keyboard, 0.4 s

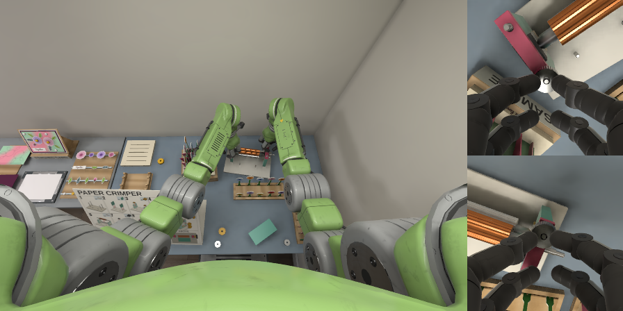R 168 769 456, 0 100 1, 97 0 24, 10, tips 18 -13 146, 18 12 146, -18 13 147, -18 -13 147. L -21 769 429, 0 100 0, 71 0 -70, 9, tips 18 13 147, 18 -12 147, -18 -13 147, -18 13 146. Base. Head 0 62. Camera 895, 0 88 47, 100 0 0

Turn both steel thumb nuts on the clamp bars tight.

R> a12 f2 w3 e42 z2 L> d12 r2 s5 q43 index 0 -1 0
